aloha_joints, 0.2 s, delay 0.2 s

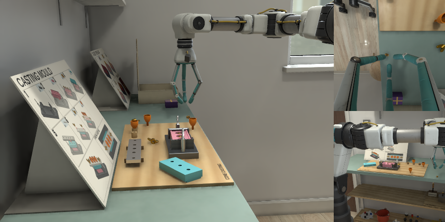R joints 105 81 -98 112 92 -91 53, 495 -485 76, 0 0 -100, 92 -38 0, 25, tips 0 -19 200, 16 10 199, -17 9 199. Torso joints 284. Base. Camera 473 851 334, 7 -97 -22, -100 -7 -2
[1.834, 1.417, -1.709, 1.958, 1.601, -1.592, 0.933, 0.14, 0.000, -0.019, 0.200, 0.016, 0.010, 0.199, -0.017, 0.009, 0.199, 0.284, 0.000, 0.000, 0.000]

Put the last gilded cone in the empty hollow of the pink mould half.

[1.816, 1.447, -1.715, 1.963, 1.584, -1.575, 0.908, 0.14, 0.000, -0.019, 0.200, 0.017, 0.010, 0.199, -0.017, 0.009, 0.200, 0.284, 0.000, 0.000, 0.000]
